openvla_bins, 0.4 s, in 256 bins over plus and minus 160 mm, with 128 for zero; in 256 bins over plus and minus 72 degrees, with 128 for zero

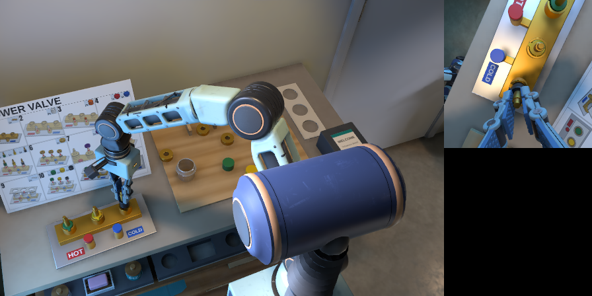R -270 126 1257, -9 67 74, -89 -38 24, 12. Base. Camera 1193, 5 -61 -79

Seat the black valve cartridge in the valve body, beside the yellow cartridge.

128 131 132 128 128 128 0 128 128 128
